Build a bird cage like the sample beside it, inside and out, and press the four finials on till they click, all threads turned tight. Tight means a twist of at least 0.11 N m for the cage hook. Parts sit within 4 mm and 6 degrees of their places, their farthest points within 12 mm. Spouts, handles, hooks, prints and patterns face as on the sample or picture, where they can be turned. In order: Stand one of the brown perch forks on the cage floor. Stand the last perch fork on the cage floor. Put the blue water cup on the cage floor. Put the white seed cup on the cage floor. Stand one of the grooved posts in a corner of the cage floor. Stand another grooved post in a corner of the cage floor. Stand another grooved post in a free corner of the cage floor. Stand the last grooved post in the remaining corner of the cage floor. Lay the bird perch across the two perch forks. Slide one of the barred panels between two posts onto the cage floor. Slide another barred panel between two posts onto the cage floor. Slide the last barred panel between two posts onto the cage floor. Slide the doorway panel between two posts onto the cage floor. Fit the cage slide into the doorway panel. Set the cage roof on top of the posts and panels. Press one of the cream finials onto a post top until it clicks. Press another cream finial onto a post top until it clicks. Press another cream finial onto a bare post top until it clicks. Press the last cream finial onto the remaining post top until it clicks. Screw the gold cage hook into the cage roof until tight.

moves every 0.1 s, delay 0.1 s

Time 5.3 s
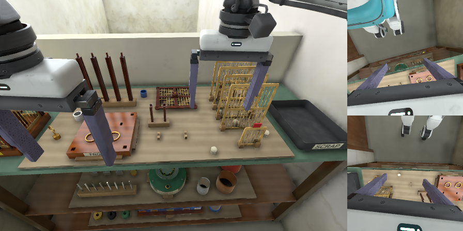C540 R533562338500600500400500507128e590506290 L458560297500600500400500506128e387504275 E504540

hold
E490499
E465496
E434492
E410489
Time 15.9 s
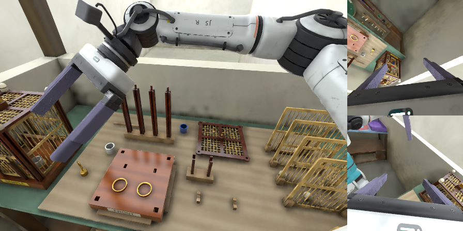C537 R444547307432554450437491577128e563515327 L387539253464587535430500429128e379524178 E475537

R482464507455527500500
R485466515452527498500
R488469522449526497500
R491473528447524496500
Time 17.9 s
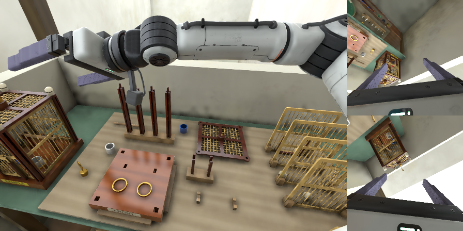C537 R435534339408532520463435434128e573516327 L387539253464587535430500429128e379524178 E475537

R514510492457516495500e501488496
R523516497463517490500e504487495
R537524508473517483500e507487494
R549529518485514478500e510487493
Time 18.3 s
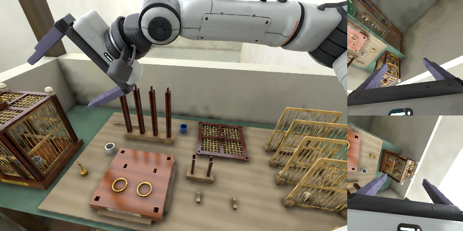C537 R444540338418555518443418495128e573511325 L387539253464587535430500429128e379524178 E475537

R555528522493510477500e511489493
R557524521497507477500e511491493
R558520518498504477500e510492494
R557516513498502479500e510493494
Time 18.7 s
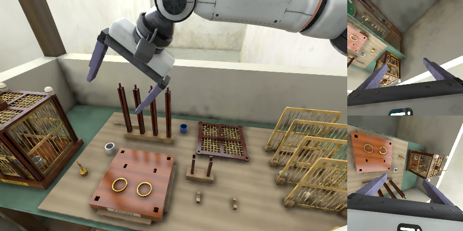C537 R468552347445581521420442513128e579506322 L387539253464587535430500429128e379524178 E475537

R555512509497502480500e509494494
R552508504496501482500e508495495
R548505501495500484500e508495495
R545503499495499485500e507495495
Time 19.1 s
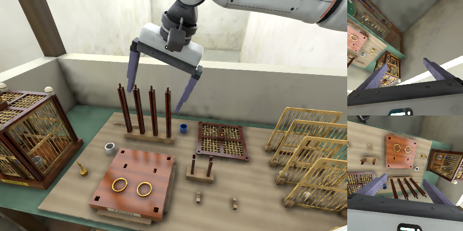C537 R492557349470594516407468518128e583504319 L387539253464587535430500429128e379524178 E475537

R541501496495499486500e505496496
R536500495495499488500e505497496
R531499495495499490500e505497496
R527498494495499492500
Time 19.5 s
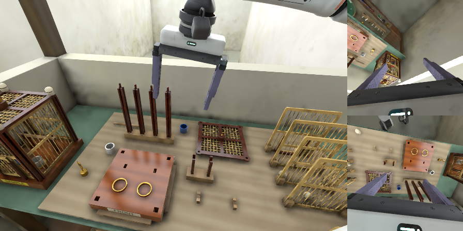C537 R510557348489599508402487518128e587502317 L387539253464587535430500429128e379524178 E475537

R522497494495499493500
R518497496496500495500
R514498497497500496500
R510499497498499497500
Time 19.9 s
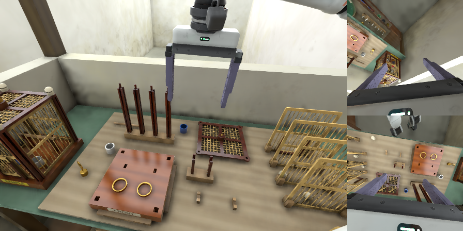C537 R519556346498600502402497518128e589502316 L387539253464587535430500429128e379524178 E475537

hold
R501500499
hold
hold
R500509500
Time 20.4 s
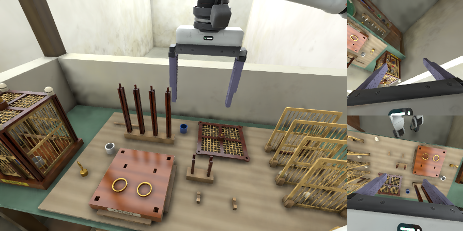C537 R521555345500600500401500517128e589502316 L387539253464587535430500429128e379524178 E475537

R500520500
R500532500e503508503
R500542501500500500460e504511504
R501549500499500500460e504516506
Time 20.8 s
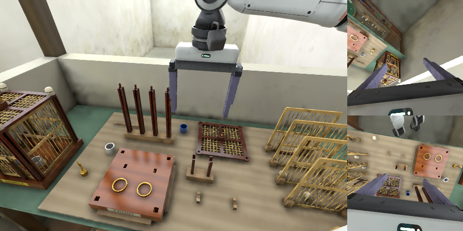C537 R521566345500600500401500517128e590504317 L387539253464587535430500429128e379524178 E475537

R501552500500500500460
R500552500500501500460
R500551500500501500460
R500547500500500500460
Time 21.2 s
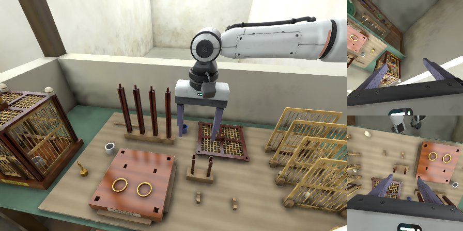C537 R521590345500600499402500518088e591513320 L387540253464587535430500429128e379524178 E475537

R500540500500500500460e497512505
R500529500500500500469e497507503
R500518500
R500509500
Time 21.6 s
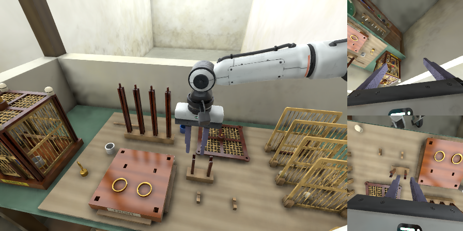C537 R521605345501600499402501518036e590518322 L387539253464587535430500429128e379524178 E475537

hold
hold
hold
hold
R500509500501500501500
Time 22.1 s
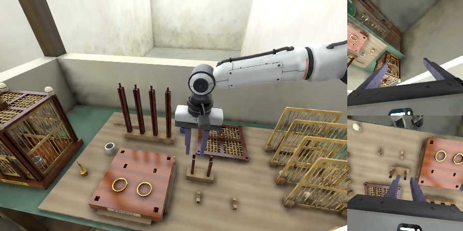C537 R521607345501600499402501518036e590519322 L387539253464587535430500429128e379524178 E475537

R500519501501499501500
R500524501
R499525501
R500521500
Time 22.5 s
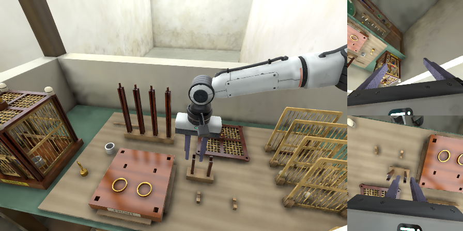C537 R521615345500600500401500517036e589522323 L387539253464587535430500429128e378524178 E475537

R500514499
R500506500
hold
R500500500
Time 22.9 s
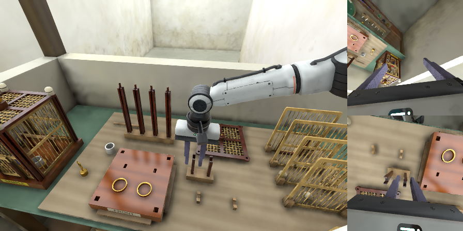C537 R521620345500600500401500517036e588525324 L387539253464587535430500429128e379524178 E475537

R500500500500500500464
hold
hold
hold
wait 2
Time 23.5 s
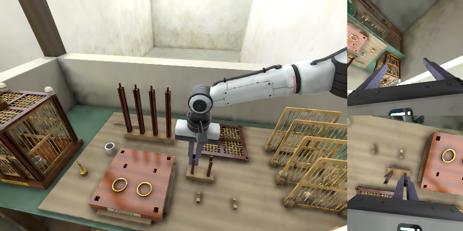C537 R521620345500600500401500517009e588525324 L387539253464587535430500429128e379524178 E475537

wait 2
R500490500e502492498
R498480500
R490474501
R478472503
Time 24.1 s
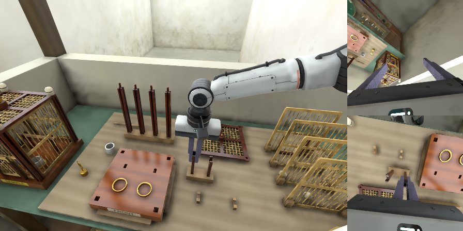C537 R520614345500600500401500517009e588523324 L387539253464587535430500429128e378524178 E475537

R464475506
R453480508
R449485506e452492508
R447487505e451492504
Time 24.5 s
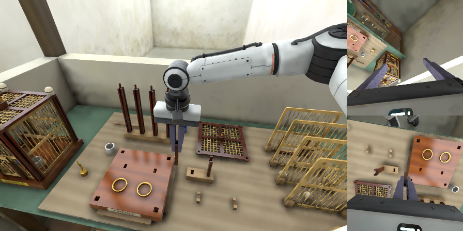C537 R503604348500600500401500517009e576519327 L387539253464587535430500429128e379524178 E475537

R447489504
R447493503501500501500
R446499503
R447505503
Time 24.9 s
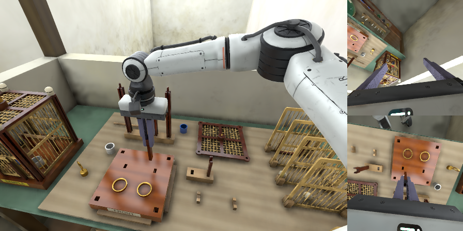C537 R479600349500600500401500517009e553518327 L387539253464587535430500429128e379524178 E475537

R452510503
R459513502e456515488
R471512502e468511489
R482509502
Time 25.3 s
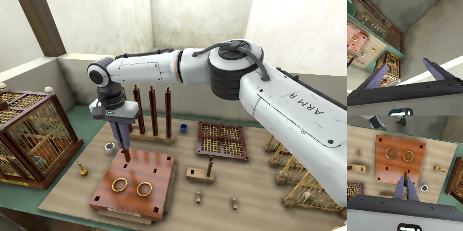C537 R459605349500600500401500517009e530525323 L387539253464587535430500429128e379524178 E475537

R491504502
hold
hold
R501500500
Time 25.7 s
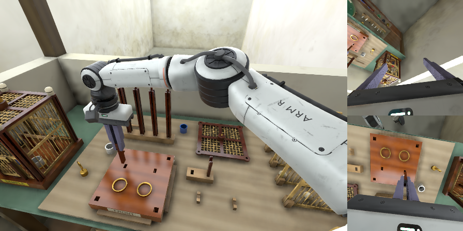C537 R456606350500600501401499517009e525527321 L387539253464587535430500429128e379524178 E475537

hold
hold
hold
R500506500
R501512501
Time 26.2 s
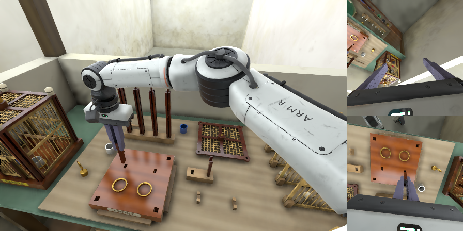C537 R456607350499600501401499517009e525527321 L387539253464587535430500429128e379524178 E475537

R501513500
R501510500
R500507500
R500505501
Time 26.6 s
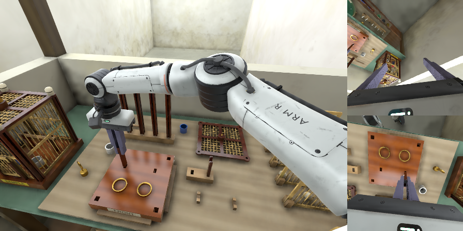C537 R456612350500600500401499517009e525530321 L387539253464587535430500429128e379524178 E475537

R500506500
R500508500
R500512500
R500518500
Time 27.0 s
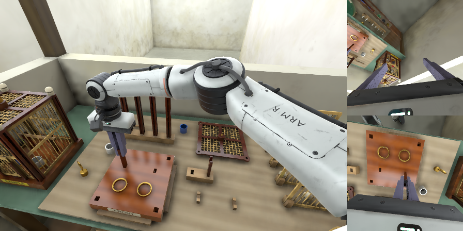C537 R456614350499600500401499517009e525532321 L387539253464587535430500429128e378524178 E475537

R500522500
R500522500
R500516500
hold
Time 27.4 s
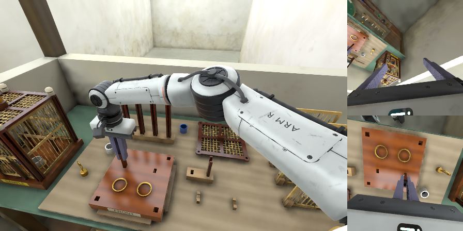C537 R456620350499600501401499517009e523535321 L387539253464587535430500429128e378524178 E475537

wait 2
R501513500
R501515500
hold
R501515500499500499500
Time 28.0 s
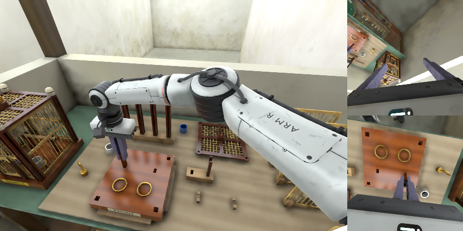C536 R456620351499600501401499517009e523536322 L387539253464587535430500429128e378525178 E475537

hold
hold
R501511500500500500500
R501507500
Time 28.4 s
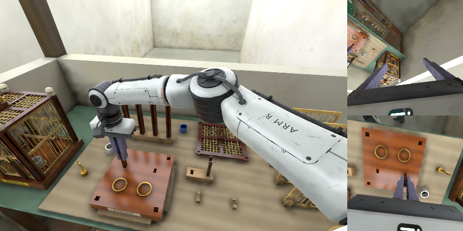C536 R456620351500600500402500517009e523536321 L387539253464587535430500429128e378525178 E475537

R501504500e500497500
R501501500499500500521
R501500500
hold
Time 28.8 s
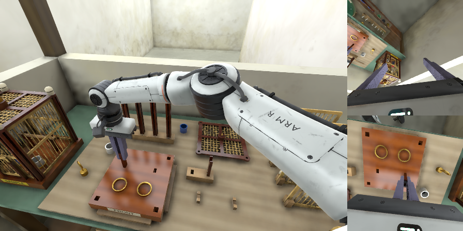C537 R456619350499600500402499517009e523534321 L387539253464587535430500429128e379524178 E475537

hold
hold
hold
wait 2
R499491500
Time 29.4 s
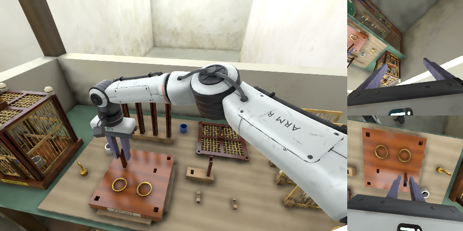C537 R456619350500600500402500517030e524534321 L387539253464587535430500429128e379524178 E475537

R500480500
R502468500
R505459499
R517459499
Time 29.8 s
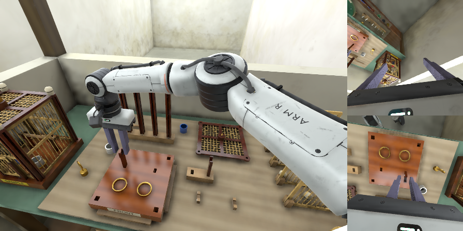C537 R457609350500600500401500517030e525530321 L387539253464587535430500429128e379524178 E475537

R530466498e533470509
R543482498e544476511
R550497497500500499506
R553505496
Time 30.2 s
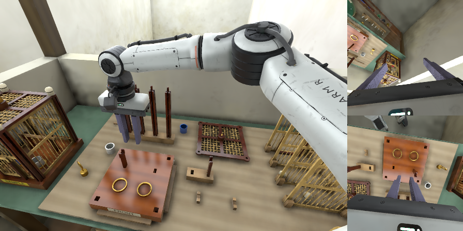C537 R472597349500600500402499517030e540518325 L387539253464587535430500429128e379524178 E475537

R553507495
R553508494
R552507494e549498497
R552508493e549498493
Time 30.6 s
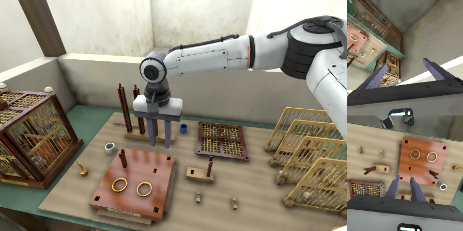C537 R496600347500600501402499517036e564517328 L387539253464587535430500429128e379524178 E475537

R552508493e548503491
R552508494e547506488
R551508494e545507485
R547508494e540508484
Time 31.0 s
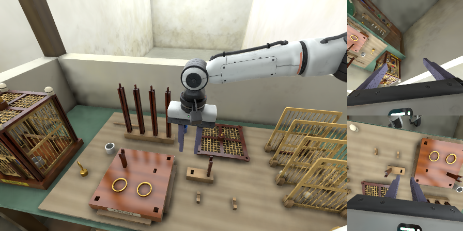C537 R519603344500600501402499517036e586517323 L387539253464587535430500429128e378524178 E475537

R541507496
R529505497
R518503498
R509502499
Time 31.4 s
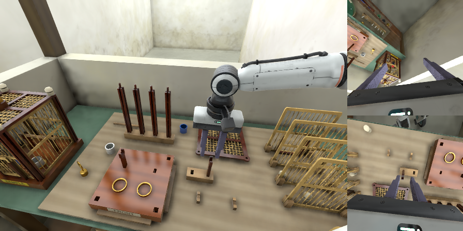C537 R534606342500600500401500517036e602521316 L387539253464587535430500429128e378524178 E475537

hold
hold
hold
hold
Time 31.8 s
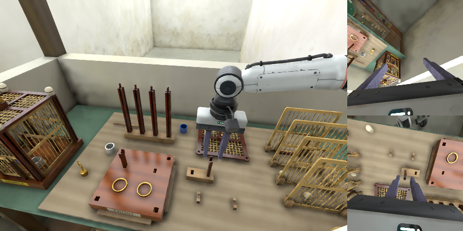C537 R536606342500600500401500517036e604522315 L387539253464587535430500429128e379524178 E475537

R500509500
R501519501
R501525501
R500526500
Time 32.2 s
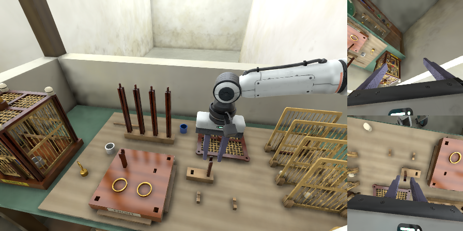C537 R536612343500600500402500517036e604524316 L387539253464587535430500429128e379524178 E475537

R500521500
R500514500
R500507500
hold
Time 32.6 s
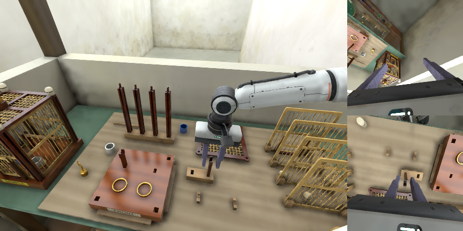C537 R536620342500600500401500517036e602527317 L387539253464587535430500429128e379524178 E475537

hold
R500499500499500500464
hold
hold
hold
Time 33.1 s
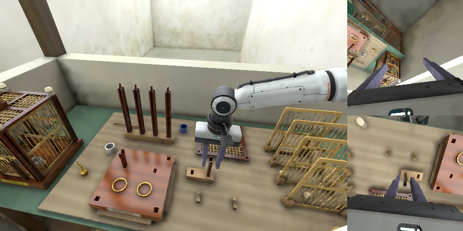C537 R536620343500600499402500517035e602527318 L387539253464587535430500429128e379524178 E475537

hold
hold
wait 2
R500491500
R499481500
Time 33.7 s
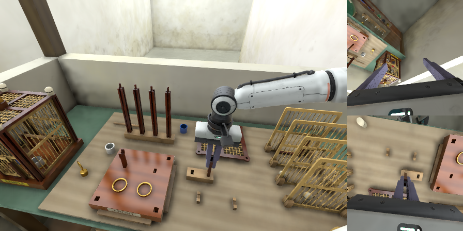C537 R536620342500600499401500517009e602527318 L387539253464587535430500429128e379524178 E475537

R491475501
R481474501500500500500
R467478502
R455485503
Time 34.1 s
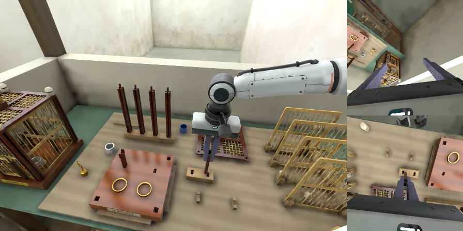C537 R532610343500600500401500517009e600524318 L387539253464587535430500429128e378524178 E475537

R449488503e455488517
R449489502e453489514
R449491502501500501500e454493511
R449497502e454498509
